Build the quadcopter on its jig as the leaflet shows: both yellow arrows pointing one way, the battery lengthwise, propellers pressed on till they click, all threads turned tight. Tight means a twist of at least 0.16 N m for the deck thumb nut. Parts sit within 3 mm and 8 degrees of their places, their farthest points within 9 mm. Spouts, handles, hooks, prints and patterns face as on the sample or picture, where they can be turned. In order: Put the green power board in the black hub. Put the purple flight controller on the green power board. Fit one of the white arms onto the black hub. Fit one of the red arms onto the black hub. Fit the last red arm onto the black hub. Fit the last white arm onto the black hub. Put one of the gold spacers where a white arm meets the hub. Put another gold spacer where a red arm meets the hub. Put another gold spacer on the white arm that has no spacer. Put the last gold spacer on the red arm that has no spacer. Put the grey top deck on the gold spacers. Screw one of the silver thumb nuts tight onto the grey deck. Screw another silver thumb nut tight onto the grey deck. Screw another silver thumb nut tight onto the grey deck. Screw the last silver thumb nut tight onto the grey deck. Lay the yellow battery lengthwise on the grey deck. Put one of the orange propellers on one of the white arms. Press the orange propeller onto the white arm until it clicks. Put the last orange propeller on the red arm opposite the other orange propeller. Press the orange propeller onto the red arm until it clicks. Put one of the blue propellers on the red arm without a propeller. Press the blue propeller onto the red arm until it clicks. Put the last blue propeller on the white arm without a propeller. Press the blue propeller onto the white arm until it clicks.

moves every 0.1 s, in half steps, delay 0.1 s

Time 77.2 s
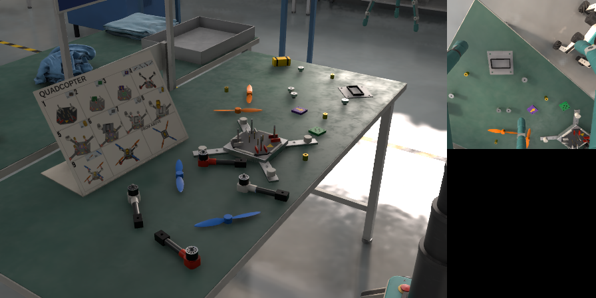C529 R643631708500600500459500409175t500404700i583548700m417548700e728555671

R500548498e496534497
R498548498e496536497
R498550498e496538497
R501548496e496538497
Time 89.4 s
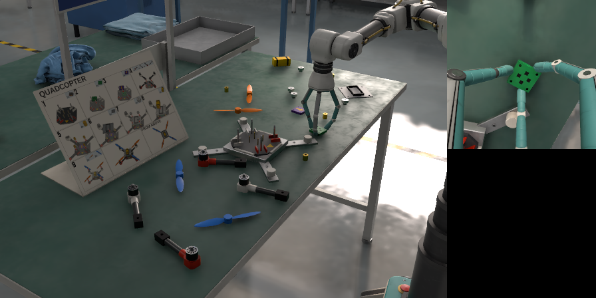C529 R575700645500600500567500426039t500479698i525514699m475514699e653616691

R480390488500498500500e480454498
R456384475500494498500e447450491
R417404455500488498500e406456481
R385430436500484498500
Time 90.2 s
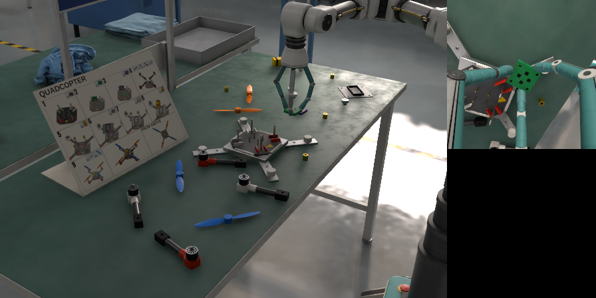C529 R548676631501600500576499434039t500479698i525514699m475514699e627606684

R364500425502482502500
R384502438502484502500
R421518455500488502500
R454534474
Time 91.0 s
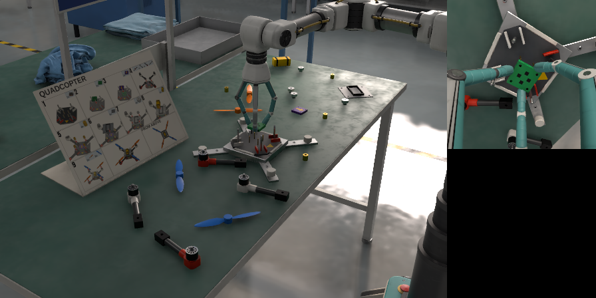C529 R522683618501600500583499444039t500479698i525514699m475514699e600609665

hold
Rt500506498i484495496m517494495
hold
hold
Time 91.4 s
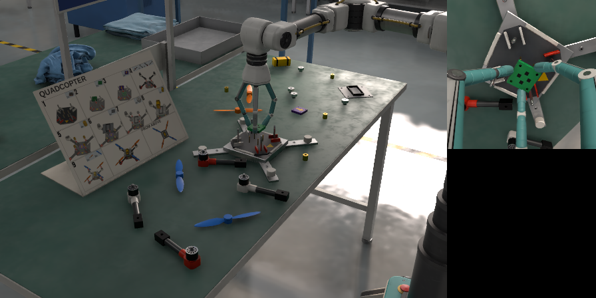C529 R522684618500600500583500444039t500479698i525515699m475514699e600610666

R502500498i485495496m516495496
R500504498
R500512498500498500500
R500518498
R503524496
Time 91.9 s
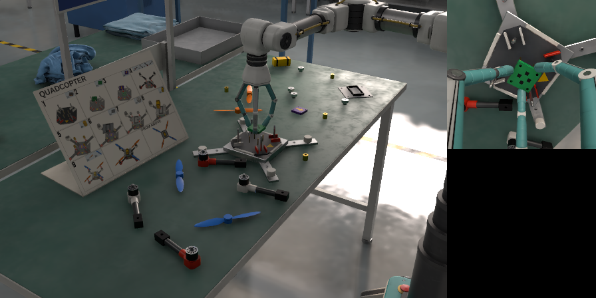C529 R522685618500600500583500444039t500479698i525515699m476514699e600610666

R503524496
R503520496
R500516498
R500510498
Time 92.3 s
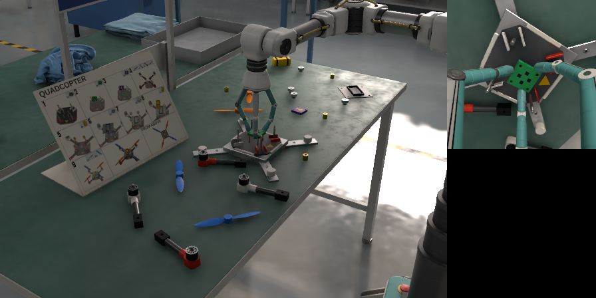C529 R522689618501600500583500445039t500479698i525515699m476514699e600613666

hold
hold
hold
R500500498
R500504498500502500500
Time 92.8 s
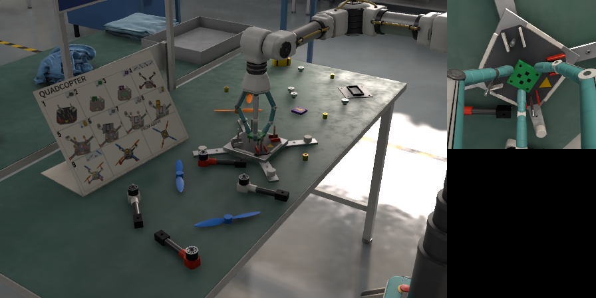C529 R522690618500600500583500445039t500479698i525515699m476514699e600613666

R500510498t500505499i484495496
R500516498e496504497
R500518498
R500518498
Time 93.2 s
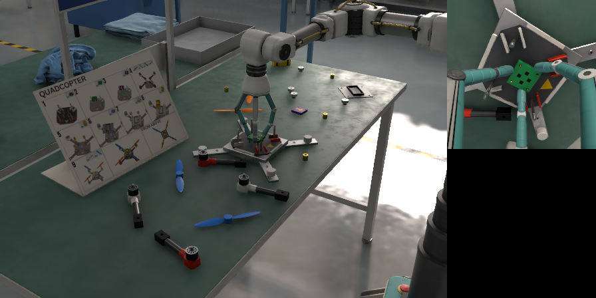C529 R522693618501600500583499444039t500479698i525515699m476514699e600614665

R503512496
R503508496
hold
R500500498
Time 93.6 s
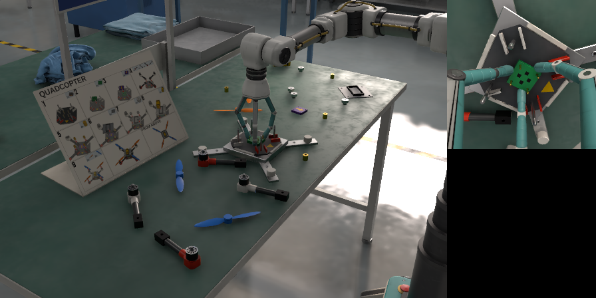C529 R522695618500600500583500444039t500479698i525515699m476514699e600615665

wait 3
Rt500502499i492498498m508498498
Rt500499500i500500501m500500501
Ri501500500m499500500
Rt500499500i501501500m499501500
Rt500498500i501501500m498501500
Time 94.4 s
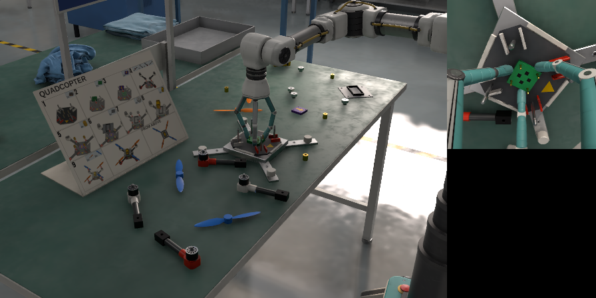C529 R522695618500600500583499444042t500478698i527515699m474515699e600615665

Rt500497500i502502500m497502500
Rt500491500i505504500m495503500
Rt500492501i506504501m494504501
Rt500494501i506503501m494503501
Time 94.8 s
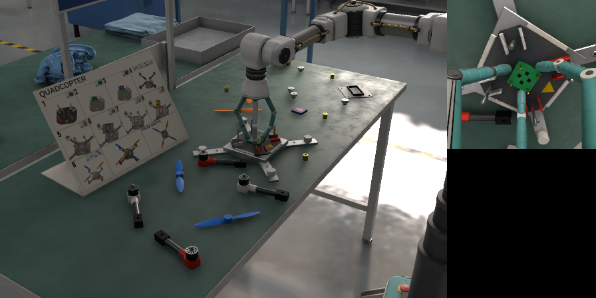C529 R522695618501600500583499444049t500473698i528517699m472516699e600615665

Ri505502501m495503501
Ri504502500
Rt500499500i500500501m500500501
Rt500502500i496498500m503498500
Rt500507498i490494498m509494498
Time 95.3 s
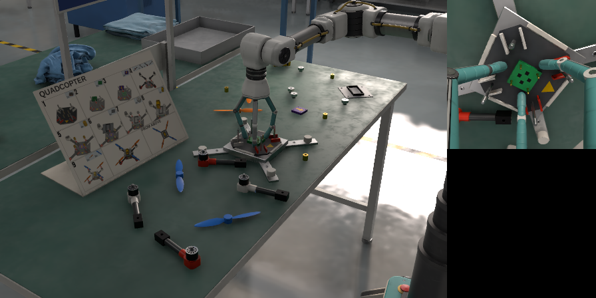C529 R522695618500600500583499444059t500467699i533519700m468518700e600615665

Rt500511498i485491497m515492497
Rt500496501i500500501m499501501
R502498498500500500500i504503502
Rm495504501
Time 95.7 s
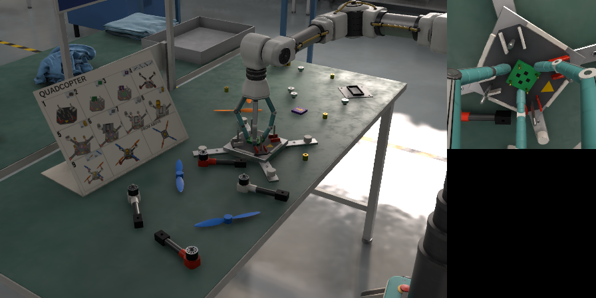C529 R522695618501600500583499444047t500471699i527515699m473515699e600615665

Rt500497500i504503501
Rt500497500i504503500m497503500
R500494498t500495500i506505500m497502500
R500484498t500495500i506504500
R500458498
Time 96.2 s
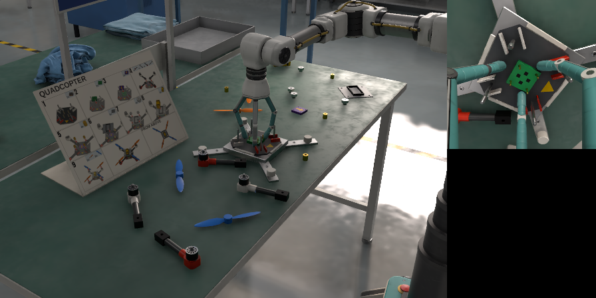C529 R522695618501600500583499444059t500465699i531518699m469518699e600615665

R502432498t500501500i501500500m500499500
R509410508i498498500
R518404522
R536420552500502500500m501500500e541460537
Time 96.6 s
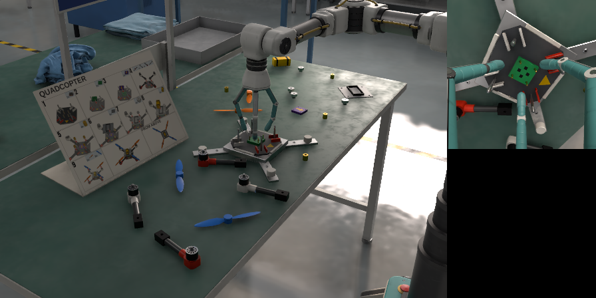C529 R522686618501600500583499444062t500463699i533519699m468518699e601611666

R557444583500504500500e566470554
R573470611500506500500e594484570
R585486626500508500500e609496573
R589494633500508500500e615502568
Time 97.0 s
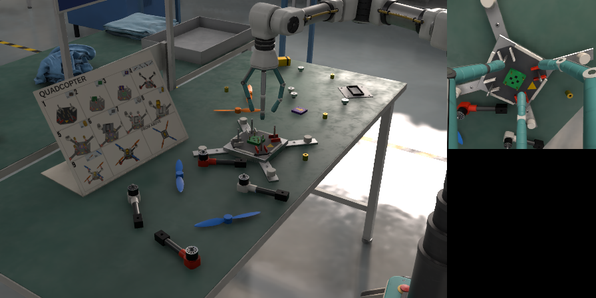C529 R529675630500600500582500443061t500463699i532518699m468518699e610605674

R589496635500508498500e618504561
R589496635502506498500e620504553
R589498633502506498500e616506544
R589508633502506500500e617508538
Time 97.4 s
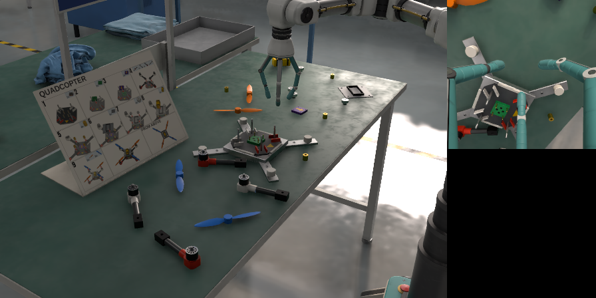C529 R544675653500600499579500439061t500463699i532518699m468518699e630605685

R588520630500508500500e612512529
R581540623
R570554606502506500500
R552554576502504498500
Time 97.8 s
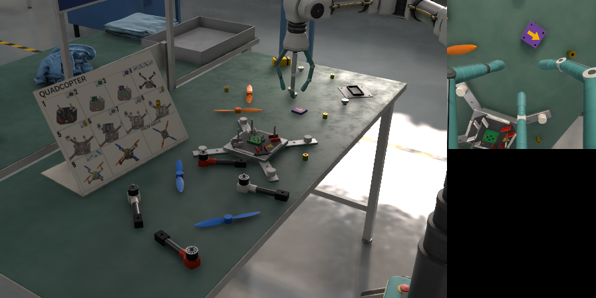C529 R558678675500600499577500436061t500463699i532518699m468518699e649607691

R532538543
R514518519
hold
hold
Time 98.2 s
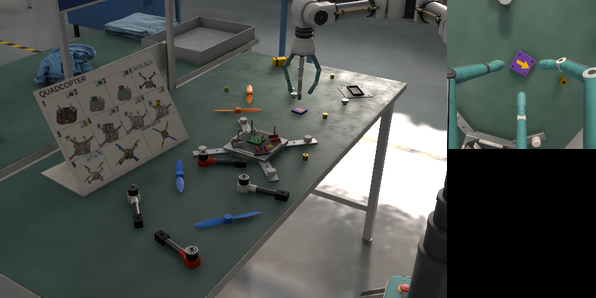C529 R565686685500600500576500435061t500463699i532518699m468518699e656610692

hold
R501504496500502500500
R501512494
R501530496500502502500
R501548496
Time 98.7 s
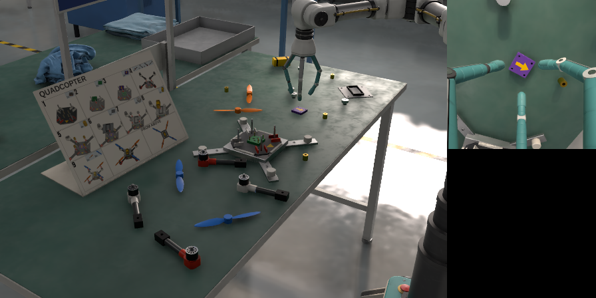C529 R565687686500600500575500434061t500463699i532518699m468518699e657610692

R500558498
R500560498
R500550498
R501538496
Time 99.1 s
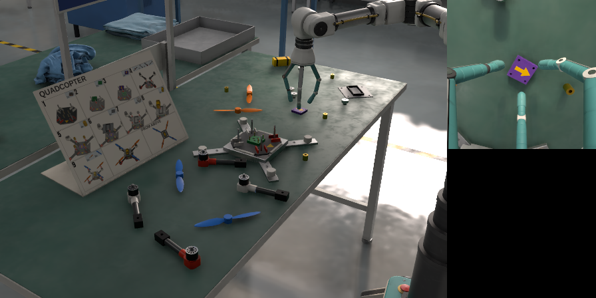C529 R565696685500600500575500434061t500463699i532518699m468518699e657613692

R503522496
R501512496
R500504498
hold
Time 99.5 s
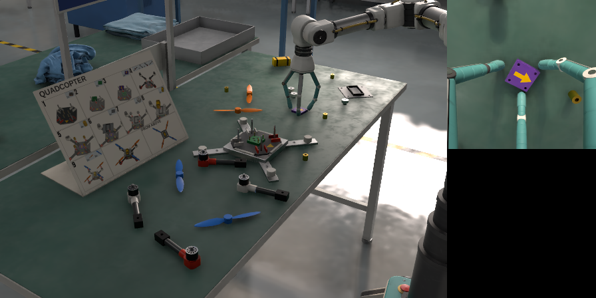C529 R565701685500600500575500434061t500463699i532518699m468518699e656615692

hold
Rt500505500i496498500m504497500
hold
Rt500505500
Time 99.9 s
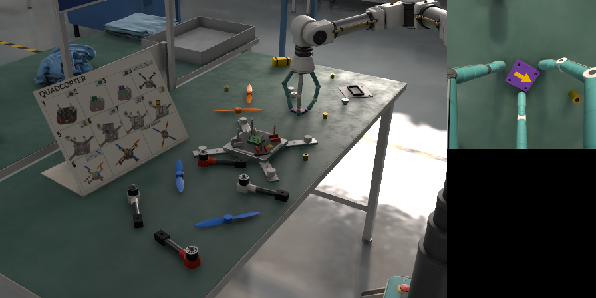C529 R565701685500600500575500434058t500466699i532518699m469518699e656615692

Rt500505500i496498500m504498500
Rt500505500i496498500m504498500
Rt500505500m504498500
Rt500505500m504498500
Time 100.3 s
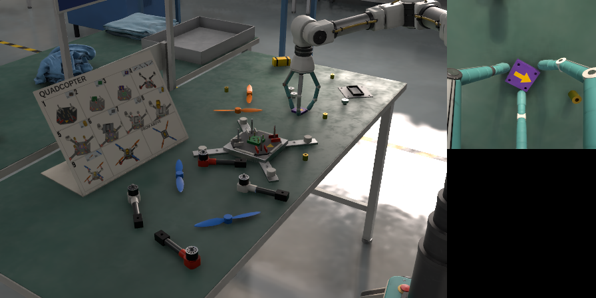C529 R565701685500600500575500434051t500473699i531518699m471517699e656615692

Rt500505500m504498500
Rt500505500m504497500
Rt500505500i496498500m504497500
Rt500505500i496498500m504497500
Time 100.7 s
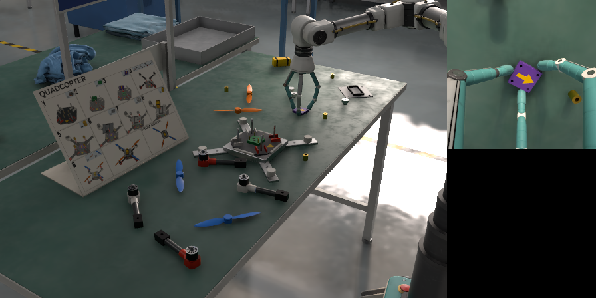C529 R565701685500600500575500434045t500479699i530518699m473516700e656615692

Rt500505500i496498500m504497500
Rt500505500i496498500m505497500
Rt500505500i496498500
Rt500505500i496498500
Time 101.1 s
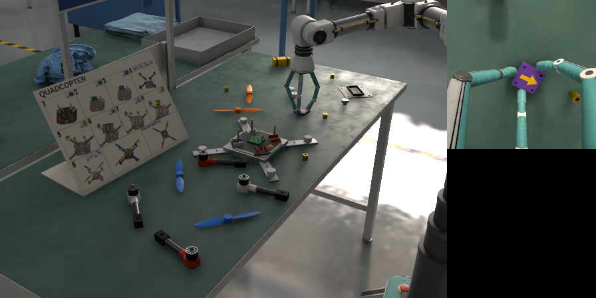C529 R565701685500600500575500434038t500486700i528516699m474516700e656615692

Rt500501500i496497500
Rt500499500
Ri495497500m505496500
Rt500503499i497498499m504498499
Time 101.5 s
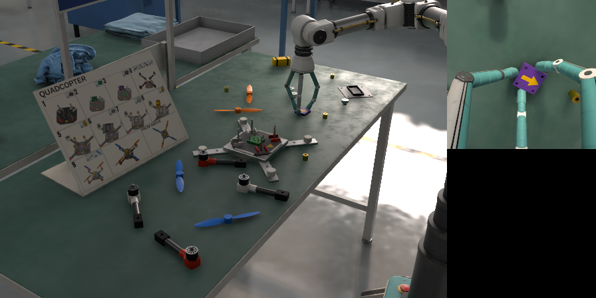C529 R565701685500600500575500434037t500487700i528516700m474515700e656615692

Rt500508498i492495498m509495498
Rt500511496i487492496m514491495
Rt500510496i485492496m516490495
hold
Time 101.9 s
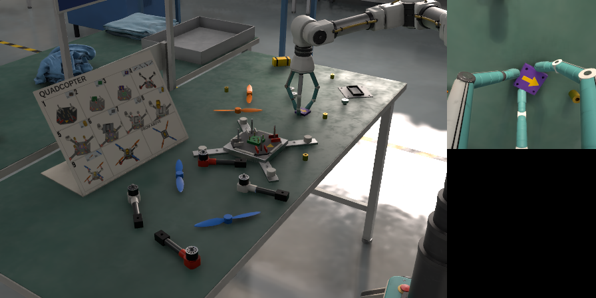C529 R565701685500600499575500434032t500491698i526515699m475514699e656615692

Rm515492496
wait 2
R502492498
R502482498
R502452498e504480503
R499420496e504470503
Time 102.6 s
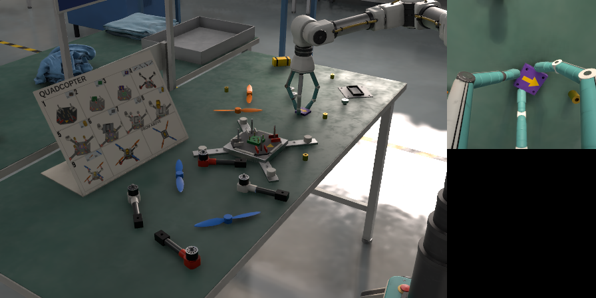C529 R565701685500600500575500434031t500491698i526515699m476514699e656615692

R491394484e494464501
R479386465t500507498i485493497m516492496e474464499
R457400432500496498500
R436424403500494498500
